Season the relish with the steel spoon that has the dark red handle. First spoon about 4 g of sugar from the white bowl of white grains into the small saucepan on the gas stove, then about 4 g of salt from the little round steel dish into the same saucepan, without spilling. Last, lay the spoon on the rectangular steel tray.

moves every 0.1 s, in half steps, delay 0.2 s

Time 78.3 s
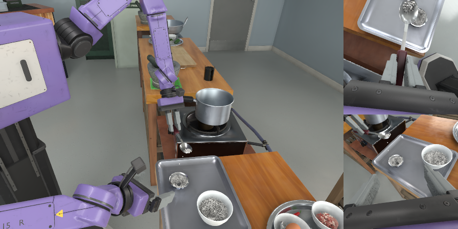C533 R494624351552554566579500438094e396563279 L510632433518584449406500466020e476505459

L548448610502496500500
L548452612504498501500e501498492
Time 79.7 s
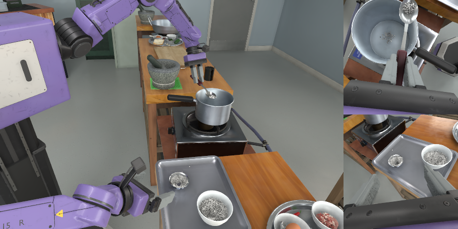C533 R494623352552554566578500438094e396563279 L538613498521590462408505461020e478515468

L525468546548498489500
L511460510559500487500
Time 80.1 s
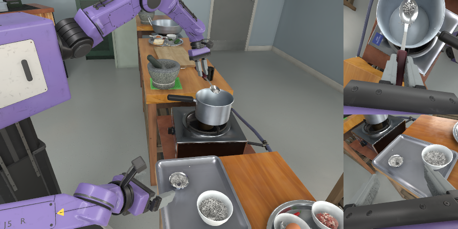C533 R494623352552554566579500438094e396563279 L544610512525595481409517462020e480519468

L492464462565500488500
L490472460565500488500
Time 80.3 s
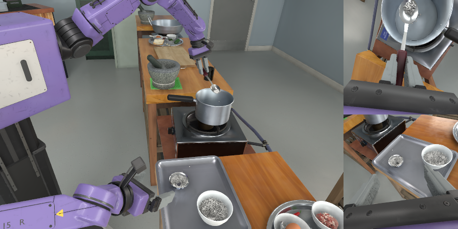C533 R494624351552554566579500438094e396563279 L544605509530595503410530467020e481509453

L490474458563500487500
L489478454562500489500
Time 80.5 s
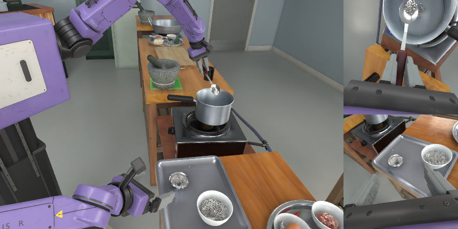C533 R494624351552554566579500438094e396563279 L543603507533593517411537472020e481507447

L487478452562498489500
L487480450565498488500
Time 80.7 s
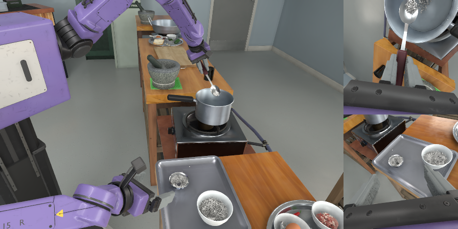C533 R494624352552554566579500438094e396563279 L543601503536587534413544479020e480503436

L487482450565500488500
L489484450563500487500e491564361
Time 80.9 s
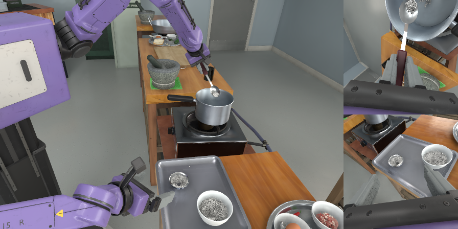C533 R494623352552554566579500438094e396563279 L541599498539576553415551490020e479504420

L489488450563500487500e489602347
L492494448563500487500e482624352
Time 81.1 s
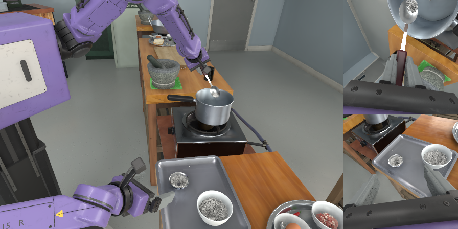C533 R494623352552554566579500438094e396563279 L540598494542563565417555500020e478508409

L490502446565500488500e478622379
L490508448563500487500e479610414
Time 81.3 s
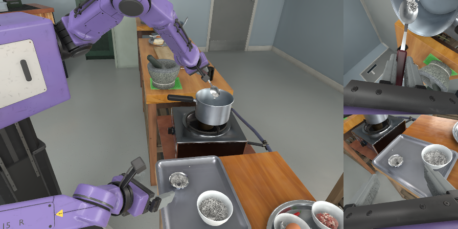C533 R494623352552554566579500438094e396563279 L540597491543552573418557508020e477512402

L487514450563500487500e488590448
L489518456556500488500e497582469
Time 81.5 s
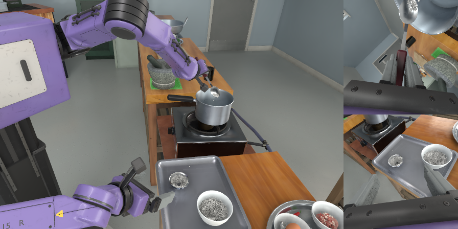C533 R494624351552554566578500438094e396563279 L539597486545536582420557519020e476523390

L490520462552500490500e503574482
L494516471540500492500e507560493
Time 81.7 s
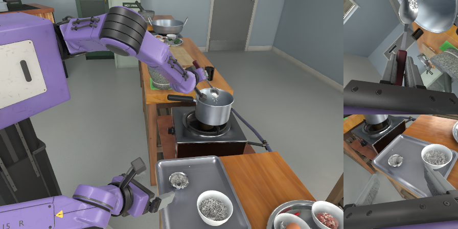C533 R494623351552554566579500438094e396563279 L538599481546515587423555531020e474534384

L495512479529500492500e508544499
Le504524501
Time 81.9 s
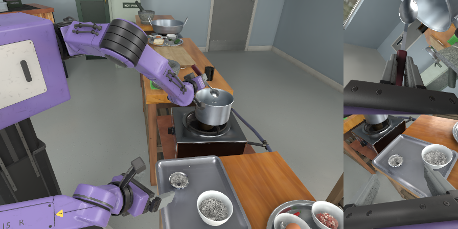C533 R494623352552554566578500438094e396563279 L537600478546505588424553537020e474537383

hold
hold
